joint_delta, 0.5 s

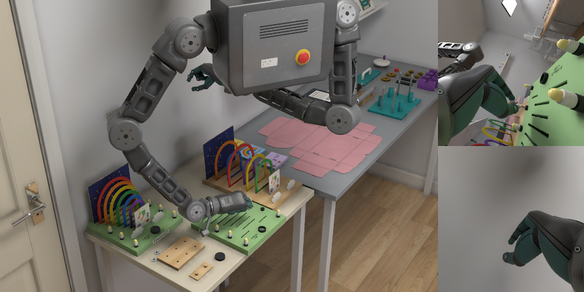R joints -20 3 -42 120 -9 -15 13, 377 131 403, 51 60 -61, 62 24 75, 11, tips 15 29 124, 15 65 126, 6 44 74, -10 40 66. L joints -1 44 -98 80 18 47 -52, 10 71 77, 43 -66 -62, 38 75 -54, 3, tips 15 -34 124, 16 -57 126, 6 -46 63, -10 -43 57. Torso joints 711. Base. Camera -1454 685 1244, 82 -29 -50, -35 -94 -3

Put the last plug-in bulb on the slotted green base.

R500501500500501500500501t500500500i500500500m500500500r500500499 L671444391554274303468497t501492498i501508498m500500500r500500500 B500500500
